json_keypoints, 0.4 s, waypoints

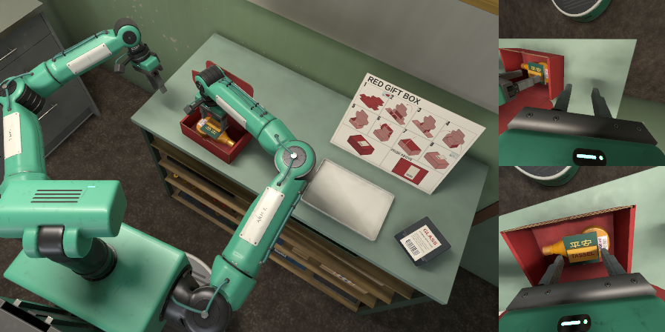R 631 30 78, 0 0 -100, 21 98 0, 74. L 643 247 129, -7 -37 -93, 26 89 -37, 40. Base. Camera 32 -319 1060, 44 15 -88, 41 -91 5
{"right": {"points": [630.9, 29.9, 198.1, 621.1, -16.2, 78.2, 640.7, 75.7, 78.1]}, "left": {"points": [651.9, 291.1, 240.5, 651.2, 273.3, 118.2, 635.5, 220.3, 140.5]}, "base": [0.0, 0.0, 0.000]}

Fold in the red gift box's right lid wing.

{"right": {"points": [590.2, -42.8, 243.3, 602.0, -59.7, 117.1, 594.4, 26.0, 135.7]}, "left": {"points": [660.6, 296.7, 254.3, 669.8, 258.0, 137.2, 637.6, 215.5, 163.9]}}
